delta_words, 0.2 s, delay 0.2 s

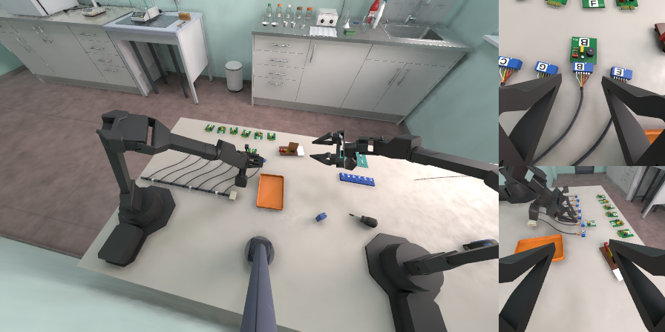R 252 491 423, -85 44 30, 31 -5 95, 66. L -3 617 478, 13 76 63, 98 -1 -20, 49. Camera 658, 0 82 57, 100 0 0

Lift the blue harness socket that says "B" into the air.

R right 0 tipaway 0 L right 2 down 7 away 6 tipaway 0
